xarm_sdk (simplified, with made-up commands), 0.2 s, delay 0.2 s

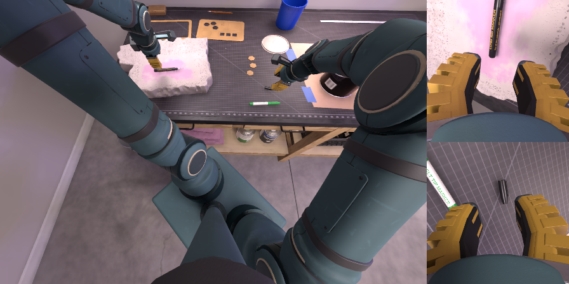R 562 190 114, 18 44 -88, 77 49 40, 35. L 245 589 162, 21 34 -92, -57 -72 -40, 35. Camera 48 41 579, 25 26 -93, 73 -69 0
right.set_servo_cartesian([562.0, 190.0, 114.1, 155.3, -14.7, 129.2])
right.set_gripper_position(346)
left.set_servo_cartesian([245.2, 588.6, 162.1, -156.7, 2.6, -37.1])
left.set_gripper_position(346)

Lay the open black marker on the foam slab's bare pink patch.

finish()
